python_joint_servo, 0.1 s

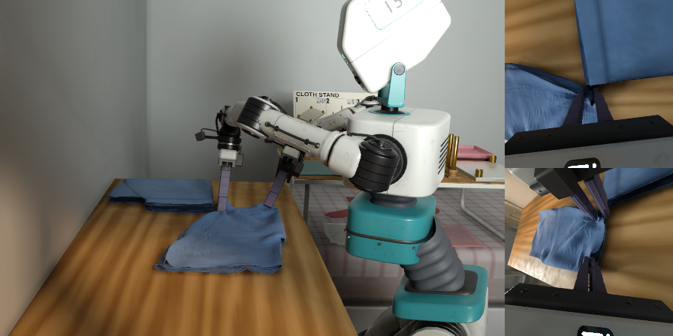R joints 101 61 -110 123 -67 38 30, 400 -73 810, 11 71 -70, 34 -69 -64, 4. L joints 105 -10 -113 51 111 -90 83, 522 -17 797, 0 21 -98, 44 -88 -19, 23. Torso joints 199. Base. Camera -205 1497 1288, 38 -90 -22, -92 -40 4
right.servo_j([1.769, 1.069, -1.915, 2.151, -1.162, 0.656, 0.523])
right.gripper.move(0.004)
left.servo_j([1.824, -0.183, -1.966, 0.892, 1.936, -1.579, 1.448])
left.gripper.move(0.023)
torso.move(0.199)
base.move(0.000, 0.000, 0.000)

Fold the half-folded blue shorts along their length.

right.servo_j([1.768, 1.068, -1.914, 2.150, -1.160, 0.656, 0.521])
right.gripper.move(0.000)
left.servo_j([1.811, -0.209, -1.975, 0.846, 1.938, -1.613, 1.427])
left.gripper.move(0.016)
